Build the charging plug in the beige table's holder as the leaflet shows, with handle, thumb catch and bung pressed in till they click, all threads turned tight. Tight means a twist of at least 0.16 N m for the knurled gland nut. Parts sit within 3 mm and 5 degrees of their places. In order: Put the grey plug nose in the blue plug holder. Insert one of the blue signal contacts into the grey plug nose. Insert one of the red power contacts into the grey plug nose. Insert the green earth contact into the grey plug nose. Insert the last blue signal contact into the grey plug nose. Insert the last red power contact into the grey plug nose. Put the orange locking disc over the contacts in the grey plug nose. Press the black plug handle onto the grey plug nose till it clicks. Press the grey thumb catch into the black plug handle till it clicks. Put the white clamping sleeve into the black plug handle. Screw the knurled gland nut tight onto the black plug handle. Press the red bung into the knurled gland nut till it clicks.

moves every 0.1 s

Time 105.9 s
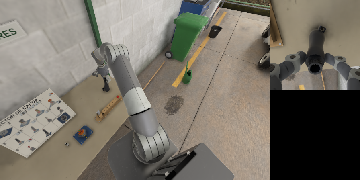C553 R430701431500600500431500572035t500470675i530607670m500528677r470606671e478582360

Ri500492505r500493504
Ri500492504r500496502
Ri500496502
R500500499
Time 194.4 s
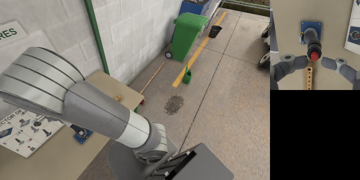C553 R391672319500600500420500560023t500475658i530623659m500522660r470624658e459541284

Rt500505500i500503497m500496500r500501499
Rm500495500r500501499
R501500500t500505500
Rt500504500m500495500
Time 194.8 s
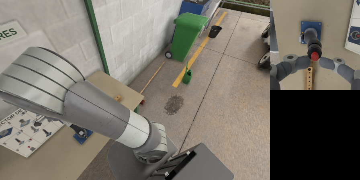C553 R391672319500600500420500560014t500480658i530624657m500517660r470625657e459540284

Rt500503500m500495500
Rt500503500m500495500
Rt500504500m500495500
R500502500t500504500m500495500
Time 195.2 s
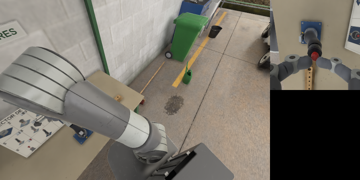C553 R391672319500600500420500560005t500483658i530625657m500512660r470625657e459540284

R501503500t500504499m500495500
R501505500t500505499m500496500
R500506500t500505499m500497500
R500507500t500504500
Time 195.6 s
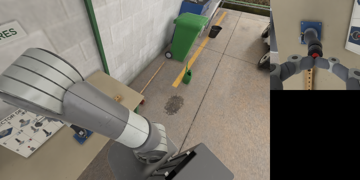C553 R391674320500600500420500560000t500488657i530625657m500508660r470625657e458541284

R500509500t500504500
R501511500t500502499i500499501m500494497r500499501
R501513500t500509494i500494505m500482489r500495504
R501514500t500516489i500493506m500471479r500493506
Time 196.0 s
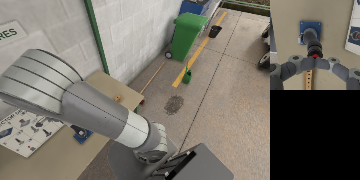C553 R390675320499600500420499560000t500489655i530622659m500507657r470622659e457542284

R502514500t500517489i500492506m500469478r500493506
R502514499i500492506m500470479r500492506
Ri500492506m500471481r500492506
R502506500i500492505r500492506
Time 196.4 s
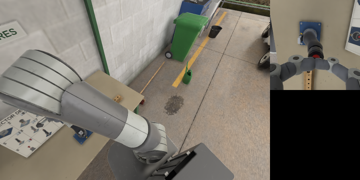C553 R391677320499600500420499560000t500490654i530613666m500506656r470613666e456542284

R502503500i500492505r500492505
R501500500i500492505r500492505
R501498500i500492505m500471480r500494504
R501498500i500492505m500471479r500493504
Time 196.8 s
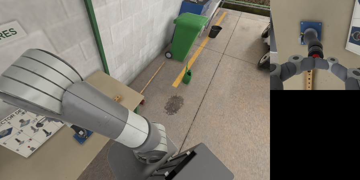C553 R391676320500600500420500560000t500490655i530603672m500505657r470605672e457542284

Rt500518489i500491504r500495503
Ri500493503m500471478r500498501
Ri500495502r500498501
Rt500518488
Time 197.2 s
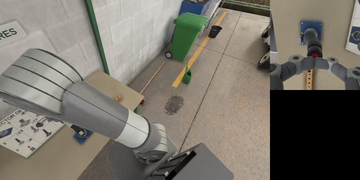C553 R391676320500600500420500560000t500490655i530595676m500506658r470601674e457542284

Rt500515490i500492503m500474481r500495502
Rt500513492m500477484r500495503
R500498500t500504495i500505498m500488490r500504498
R500497500t500491501i500521489m500508499r500516490
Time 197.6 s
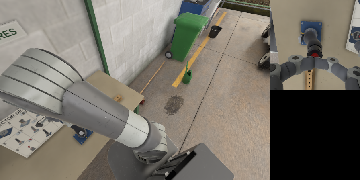C553 R391675320500600500420500560000t500488655i530593677m500506657r470599675e457542284

R500497500t500482503i500531482m500520502r500525483
R499498500t500483504i500521487m500521504
Rt500488502i500514490r500514489
Rt500495500i500509493m500506501
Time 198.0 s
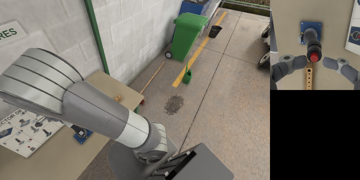C553 R391675319500600500420500560030t500473658i530619661m500526660r470623659e458541284

Rm500501500
R500501501t500501500m500499500
R500503501
R500504500m500499500
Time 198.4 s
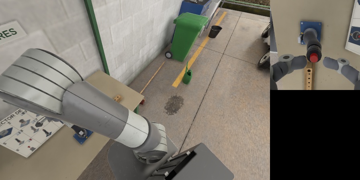C553 R391675320500600500420500560029t500473658i530625657m500525660r470625657e457542284

R500505500m500499500
R501505500
R501504500m500499500
Rt500501500m500499500
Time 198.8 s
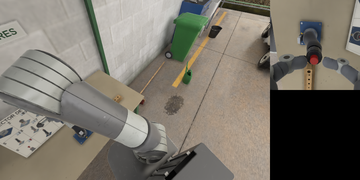C553 R391677320500600500420500560028t500473658i530625657m500524660r470625657e456542284

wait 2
R500500500t500504500m500495500
Rt500504500
Rt500504500m500495500
Rt500504500m500495500
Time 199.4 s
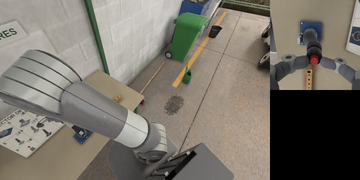C553 R391677320500600500420500560020t500477658i530625657m500520660r470625657e456542285

Rm500495500
Rt500503500m500495500
Rt500504500m500495500
Rt500500499m500499499
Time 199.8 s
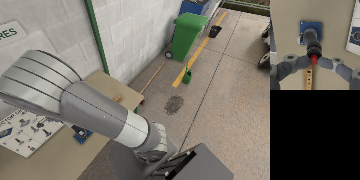C553 R391677320500600500420500560012t500480659i530625657m500515661r470625657e456542285

Rt500501498i500498502m500497497r500498502
Rt500503497i500494505m500494496r500493506
Ri500493506m500493496
Rt500502499i500492506m500496498r500492506
Rt500503499i500492506m500496499r500492506
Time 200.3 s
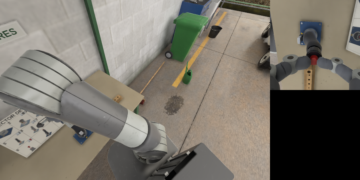C553 R391677320500600500420500560011t500480657i530618662m500514659r470618663e456542285

Ri500492506r500493505
Ri500492505r500493504
R500499500
R500498500m500495498r500497502
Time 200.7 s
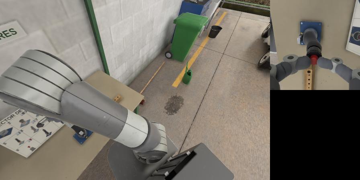C553 R391677320500600500420500560011t500480657i530609669m500514660r470609669e456542285

R500497500
R500497500
R500497500t500504499i500499501m500495498r500498501
R500497500i500497502m500494497r500496502
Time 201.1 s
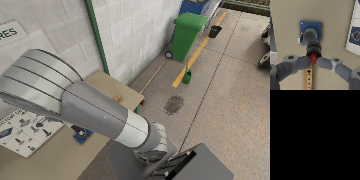C553 R391676320500600500420500560010t500480658i530608669m500513660r470608670e457542284

Rt500505498i500494504m500493497r500495503
Rt500506497i500492504m500492496r500493504
Ri500493504r500492504
Ri500494503
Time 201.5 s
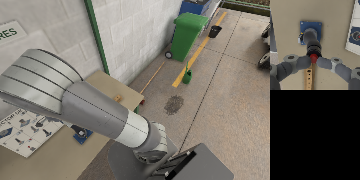C553 R391676320500600500420500560009t500481658i530600673m500513660r470601674e457542284

Ri500495502m500491496r500495502
R501498500
R501497500
R500496500
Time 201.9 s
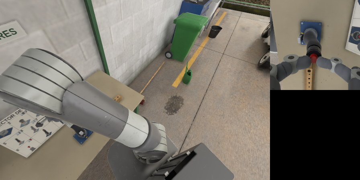C553 R391675320500600500420500560009t500481659i530595676m500513661r470596675e457542284

hold
hold
hold
R500500500
R500501500
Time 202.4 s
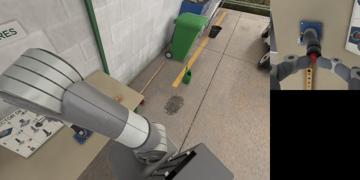C553 R391675320500600500420500560009t500481659i530595676m500513661r470596675e457542284

R501502500
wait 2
R500500500
hold
Rt500503499m500496498
Rt500500501m500499500
Rt500498500m500502500
Rt500497500m500503500
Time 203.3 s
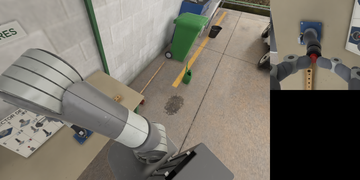C553 R391676320500600500420500560010t500480659i530595676m500513661r470596675e457542284

Rt500495500m500505500
Rt500492500i500508496m500510500r500508496
Rt500486499i500519490m500516499r500516491
Rt500483505i500520488m500521505r500517490
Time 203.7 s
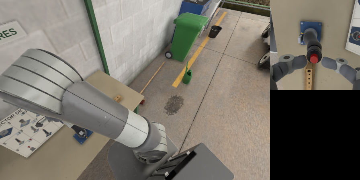C553 R391676320500600500420500560032t500470659i530607670m500526660r470606670e457542284

Rt500487505i500516489m500516505r500516490
Rt500492504i500512491r500512491
Rt500497501i500509493m500503501r500510492
Ri500506495r500507494
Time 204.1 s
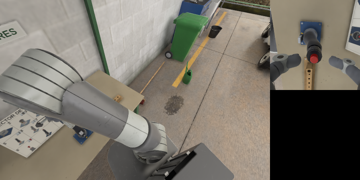C553 R391676320500600500420500560055t500460663i530622659m500538665r470621660e457542284

Rr500505496
hold
R500496500i500501499
R500490500
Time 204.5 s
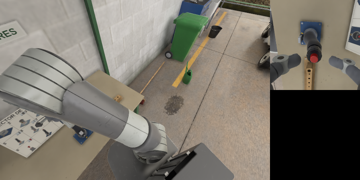C553 R391674320500600500420500560055t500460663i530624657m500538665r470625657e458542284

R502481500
R504471499
R510465496
R520463492
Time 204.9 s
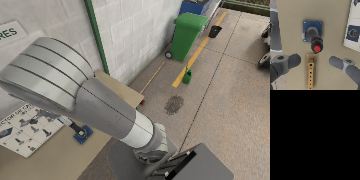C553 R394661318499600500420500560055t500460663i530624657m500538665r470625657e466536283

R527468489
R529475488
R525487490
R517498493
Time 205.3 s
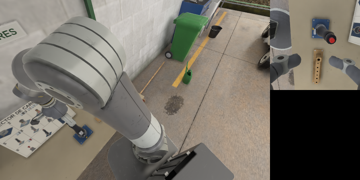C553 R406652314499600500420499560055t500460663i530624657m500538665r470625657e481529281

R509504496
R503503499
hold
hold
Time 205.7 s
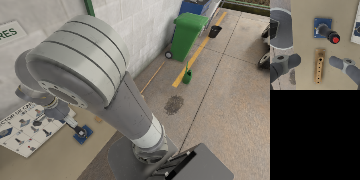C553 R407653313500600500420500560055t500460663i530624657m500538665r470625657e482528281

hold
hold
hold
hold
